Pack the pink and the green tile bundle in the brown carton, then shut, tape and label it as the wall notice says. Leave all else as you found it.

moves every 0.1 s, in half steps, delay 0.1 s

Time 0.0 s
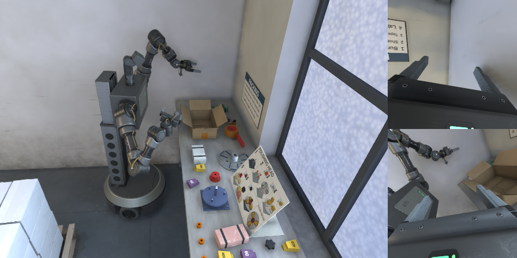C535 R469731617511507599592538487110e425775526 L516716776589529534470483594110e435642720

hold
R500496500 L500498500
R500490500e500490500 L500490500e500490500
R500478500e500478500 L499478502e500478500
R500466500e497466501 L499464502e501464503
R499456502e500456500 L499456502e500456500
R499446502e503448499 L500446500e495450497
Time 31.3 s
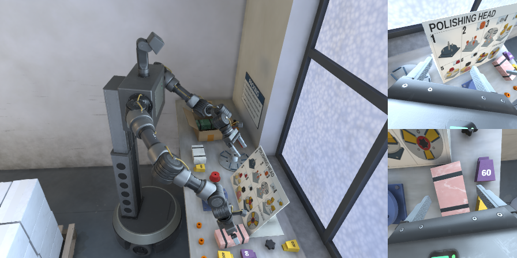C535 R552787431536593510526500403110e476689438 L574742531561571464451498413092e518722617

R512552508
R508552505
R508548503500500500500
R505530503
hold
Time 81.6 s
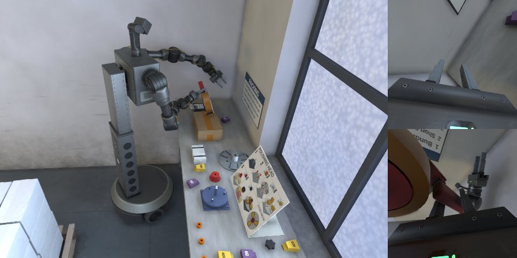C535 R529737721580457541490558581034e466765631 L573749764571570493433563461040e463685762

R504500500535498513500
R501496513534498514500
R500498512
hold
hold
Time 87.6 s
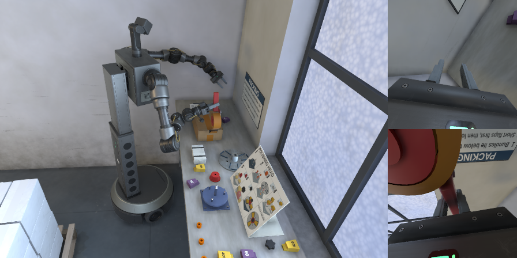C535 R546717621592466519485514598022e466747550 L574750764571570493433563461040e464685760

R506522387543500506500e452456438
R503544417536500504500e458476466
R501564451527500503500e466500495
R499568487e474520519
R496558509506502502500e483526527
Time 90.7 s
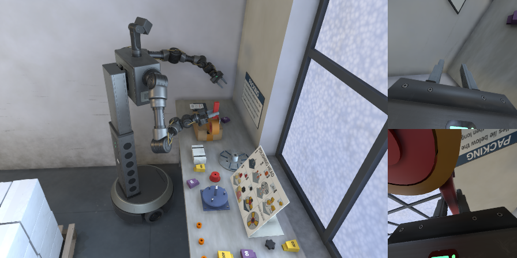C535 R545725615594466510485487598022e456751553 L574750764571570493433563461040e464685760

hold
Re507502504
Re524496499
Re544490495
Re554486494
Re554486497
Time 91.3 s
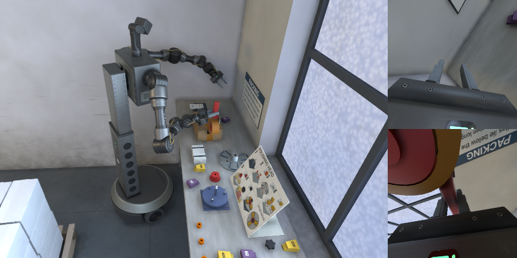C535 R545725615594466510485487598022e463749551 L574750764571570493433563461040e464685760

R498486503e546488499
R499470502e532492502
R498462503e517498506 L497498501
R498464506e508504510
R496478514e504512517
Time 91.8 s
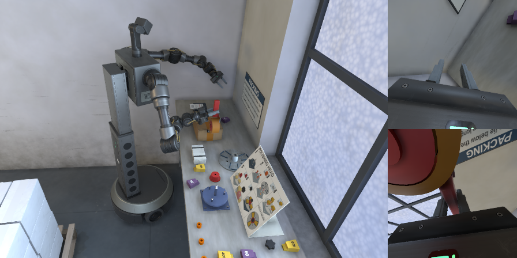C535 R545721616594467509485485598022e470747551 L574750764571570493433563461040e464685761

R496490521e501516524
R495500530 L500500500
R495504537
R493504545500500500500
R492506554502500501500
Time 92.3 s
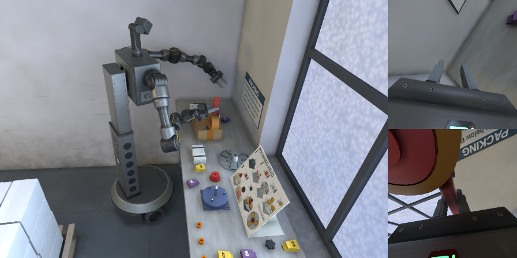C535 R544719622594466508485483597022e469753560 L574750764571570493433563461040e464685760

R491506558503500499500
R493506559504500500500
R491506558
R490506560502498501500
R488506559502498501500e495524563
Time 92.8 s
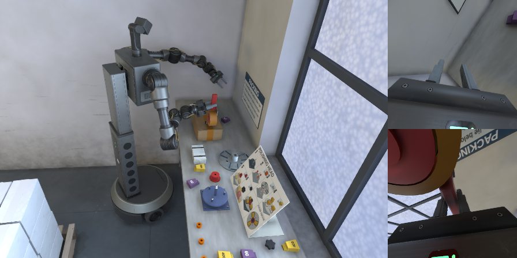C535 R542720636594466506486478597022e466762577 L574750764571570493433563461040e464685760

R490506560504500500500e496522566
R491506558504500500500e494518565
R493506559504500500500e491516566
R490498567493500500500e496514566
R487486587476500497500e502510570
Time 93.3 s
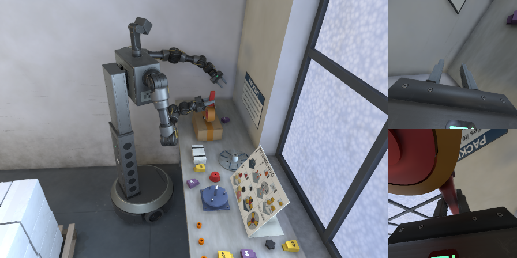C535 R540721650594467505486473595022e465767594 L574750764571570493433563461040e464685760

R484480603461500494500e506508575
R484482611457500494500e508504576
R484488613457498494500e509502575
R487494613457498494500e508498569
R485500612457496494500e507496566
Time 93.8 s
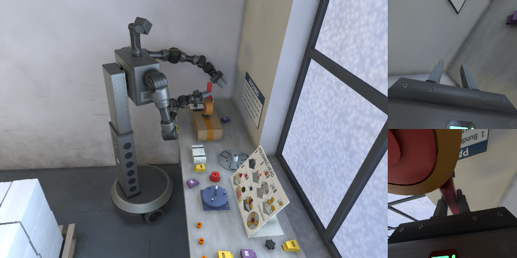C535 R536717675593466515485503599022e466768613 L574750764571570493433563461040e464685760

R484506613457496494500e506492565
R483512612457496494500e505492563
R483518612457498494500e502488563
R483524612459498493500e489490562
R482528610461496494500
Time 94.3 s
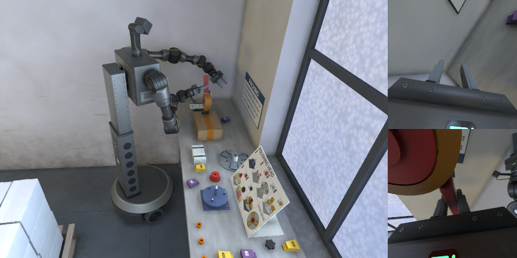C535 R532718702590468529485540590022e467765629 L574750764571570493433563461040e464685760

R481534607461496494500
R481538604461496494500
R480544601461498494500e518478557
R481546597461498494500e542470557
R486540581470498495500e548466552
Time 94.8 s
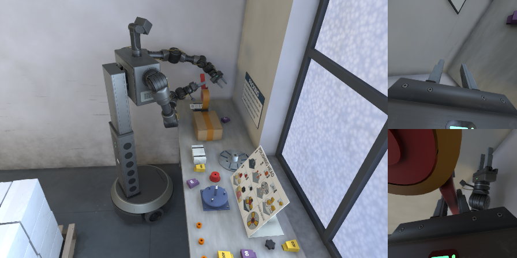C535 R527727728588475541487570570022e469761643 L574750764571570493433563461040e464685760

R491522558485496498500e535470542
R493506536e524478530
R494498525e518484524
R496496517e511488516
Re506494509
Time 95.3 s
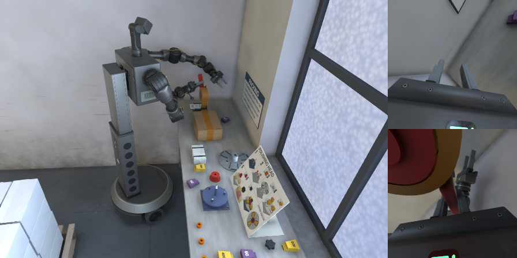C535 R525732739587478544487576564022e474755651 L574750764571570493433563461040e464685760

hold
R498498499496500500500
hold
hold
R504506491497502498500e492506495
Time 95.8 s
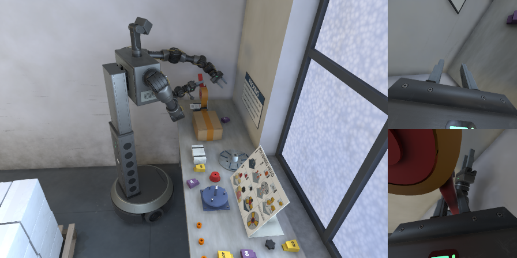C535 R525731740587479545487577563022e474755651 L574750764571570493433563461040e464685760

R508518484497504498500e489508491
R508534484498506499500e495504492
R508542491498506499500e506496502
R510554492496506500500e508494505
R508554495e507496507
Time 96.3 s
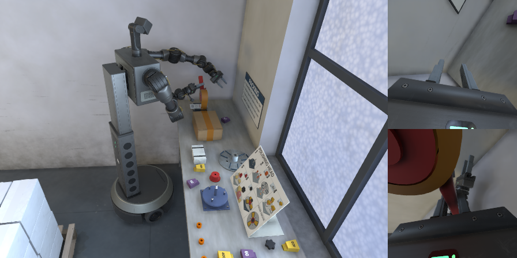C535 R527738738588477541489576565022e473756650 L574750765571570493433563461040e464685760

R505552496493504500500e501498506
R502542494e501498506
R500522488497502501500e502502497
R504498479504500500500e501508484
R507476464518500502500e495518471
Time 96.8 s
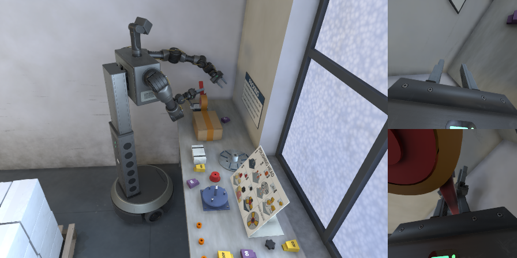C535 R528747737589477539490574566022e473756651 L574750765571570493433563461040e464685760

R509462449528500504500e486522463
R507458441533500504500e481524459
R507460441534500503500e479522463
R507468445531502503500e476520468
R508478450527502503500e478518472
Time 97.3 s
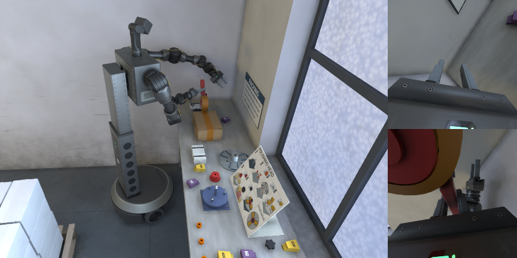C535 R529739725590471532487552584022e468761643 L574750765571570493433563461040e464685760

R505484466517502504500e489510484
R504486483506500502500e505500496
R501480503500500500500e521490508
R498472515500500500500e526484522
R496476517e519488522
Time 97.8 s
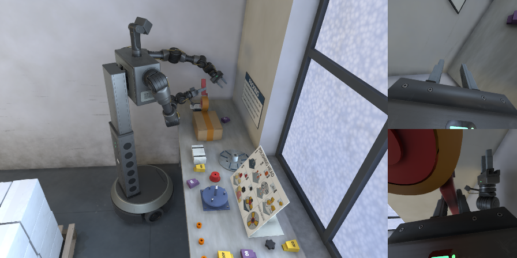C535 R530734721591469528487541590022e469760643 L574750764571570493433563461040e464685760

Re510494511
hold
L498498499
R498498499
R498498499
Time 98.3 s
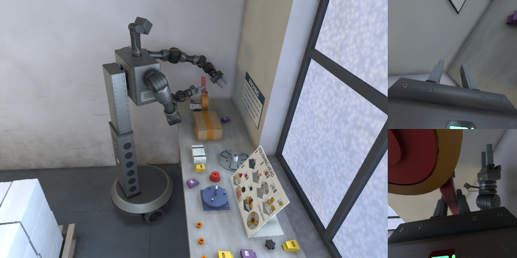C535 R530732722591469528486541590022e470760644 L574750764571570493433563461040e464685760

R504486500
R515466498e503500499
R531438496e501498503
R544414490500500500500e507496507
R556404483506498502500e517490511
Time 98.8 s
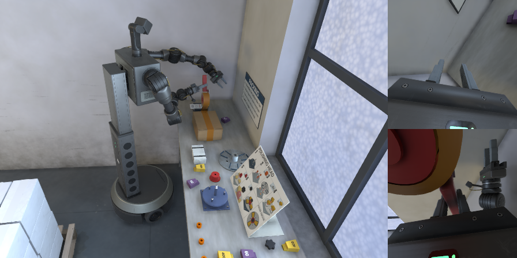C535 R534724722591469528486541590022e470759645 L574750765571570493433563461040e464685761

R568412475517498506500e524488511
R572444465532496513500e527490503
R567490458545494519500
R562524452553492522500
R557538451555492521500
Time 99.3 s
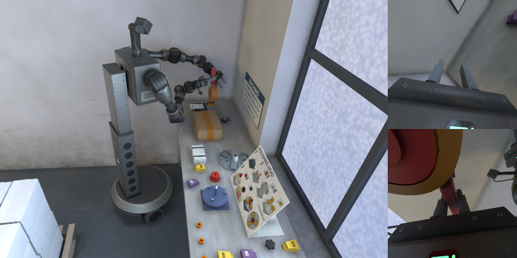C535 R550712715593472524480516597022e475758644 L574750765571570493433563461040e464685761

R556538450555494521500 L501500498496496500494
R555540452555496521500 L502502497489490498500
R556540450556496519500 L506508494481482497500
R555540452556496519500e507504481 L512512493470472495500
R557540448556496519500e508504479 L516518489456460491500
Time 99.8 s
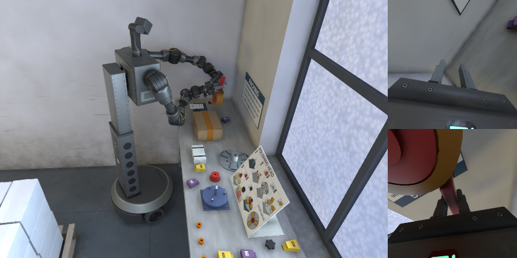C535 R564722703596479517477466591022e476760639 L575751764572569493438560450034e464688759

R558542447557496522500e507504481 L518522483441448488500
R557548444556496524500e506506475 L516526482429440488500
R557552441555494528500e508508465 L513526480419436489500
R555556436552492533500e510510454 L509528475416436491500
R555560433549490538500e512510444 L502526471414436493500
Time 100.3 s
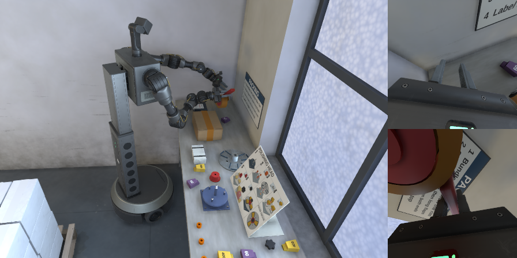C535 R578733690599492513485424564022e478762632 L579757760581558493476522405034e462701758

R553562429543488544500 L491524466413436494500
R548564429539488546500 L479522463412438496500
R544568428533490552500 L462522459410438497500
R538568429528494553500 L444522454412440496500
R534568424518500557500 L424522451417444499500
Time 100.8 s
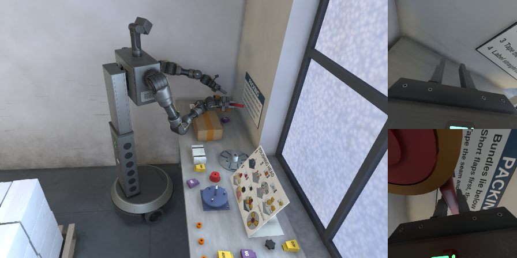C535 R591750673594523524514408536022e482762616 L574763751585552497527451417034e450721761

R528568423510508559500 L406522450425448499500
R520564425502514560500e537484502 L396518450436456500500
R512560429493518559500e547478509 L387520454448462500500
R504554434485520557500e558470502 L384518459460470500500e398586485
R498548440477520554500e566464493 L381520459467474500500
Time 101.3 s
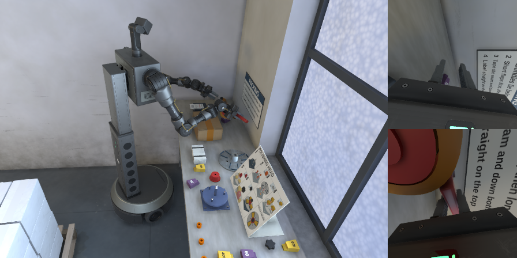C535 R597766655575564517558424530022e492758613 L551768740586552503550418471034e427746760

R494544439475522553500e571458489 L378520460472480499500
R491542440473522554500e568454494 L379518463479484499500
R489540439473522554500 L377520466485486498500
R488538440472522551500 L377520469488488497500
R489538443475522550500 L376522471491492496500
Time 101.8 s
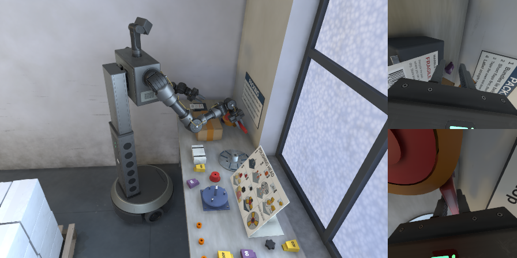C535 R595778640541590487588464530022e509747611 L522772732585552507552415497034e402758759

R490534446476520549500 L378520472492494497500
R490534456480516542500 L391518473495494497500
R492540471487510527500 L414514478497496498500
R494536487496506514500 L445510486499498497500
R497520498 L474504493
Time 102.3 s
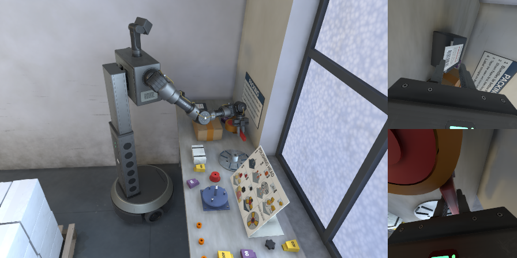C535 R594788629508594466598499520022e518737617 L496776727586551508550414506034e382762756

R499504502
hold
hold
hold
R499496502504500500500
L498498499
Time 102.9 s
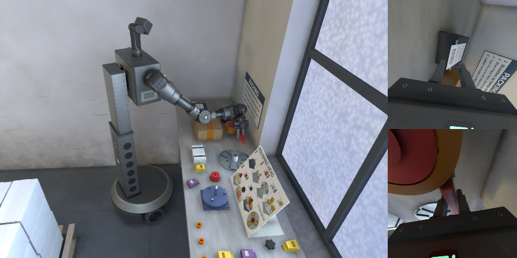C535 R593790629507594466598500520022e518737617 L494776726586550509550413505034e381763755

L497496498
R499496502503500502500
hold
L498500499
hold
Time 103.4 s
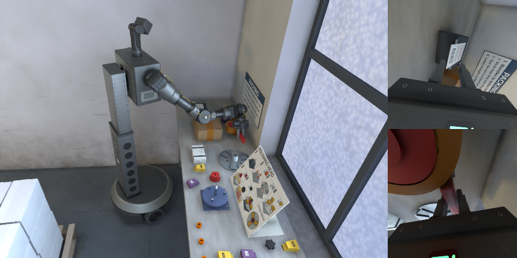C535 R593790629507594467598500520022e518737617 L494776726586550509550413505034e381763755

hold
R500512500 L509508501
R498526499 L519518503
R498536499 L530524505
R500536500 L533524507
R500528500 L532516506
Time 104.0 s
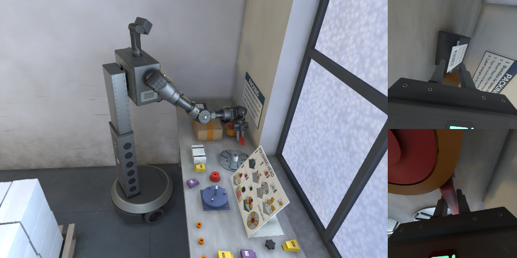C535 R594796628507594467598500520022e518737619 L499780727586550509550413505034e384763755

R497520501 L530506505
R496510502 L525496502
R497506501500498500538 L521490501500500500466
R499502502 L509490501
L500494500
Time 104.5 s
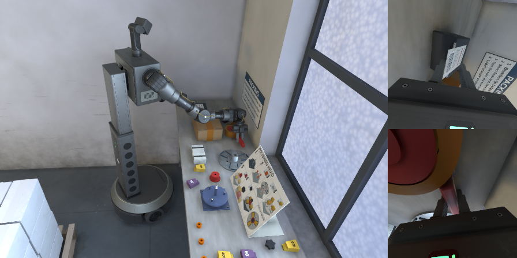C535 R593799629507594466598500521022e518737619 L505780727586550509550413505020e389762755

L496498500
hold
hold
hold
hold
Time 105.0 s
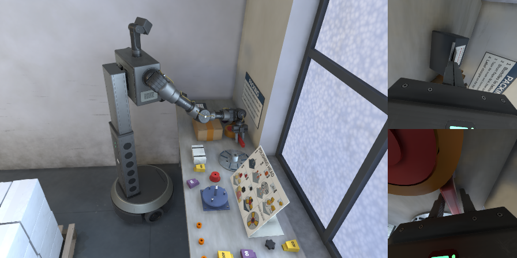C535 R593799629507594467598500521050e518737620 L504780727586550509550413505000e389762756

L498498499
hold
hold
hold
R499482502 L491486499
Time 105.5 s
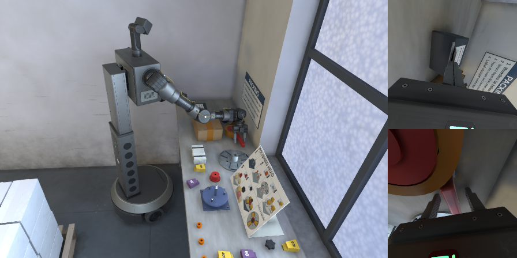C535 R593799629507594467598500521060e518737619 L504779727586550509550413505000e389762756

R500460504 L484472499
R498430503 L478458498
R494414494 L478452498
R493418462 L479436496
R494436427 L485422490497500501500
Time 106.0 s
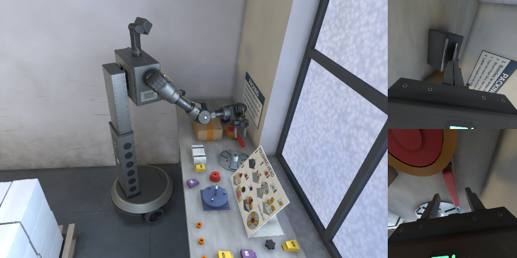C535 R593784627508594467598500521060e518738614 L500770727586550509550413505000e388762756

R494458401 L518424471493504500500
R494472394 L559442452488508500500
R494478394 L592462442486512500500
R497480401 L601476439482512503500
R497482420 L600482436482514503500
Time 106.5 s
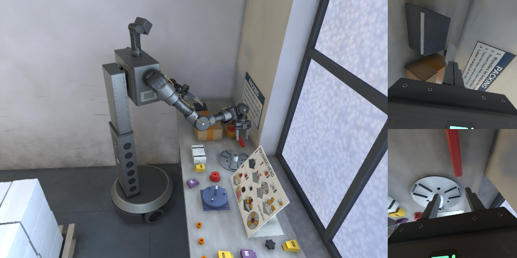C535 R591776603507594467598500521060e515740598 L514757717586551498551414510000e404760753

R496486440 L596484431483512504500
R497492467 L588484421487510506500
L578482412491506506500
R500500500 L552484400498500506500
L524486396507492507500
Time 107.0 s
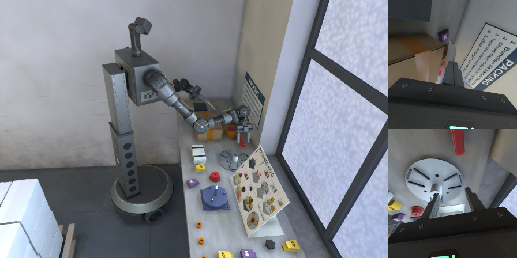C535 R591774595507594467598500521060e514740594 L534752697584554489555418514000e426755738

L484490407515486510500
L453494422522482510500
L441498443522482510500
L448502459519484507500
L466502476511490505500
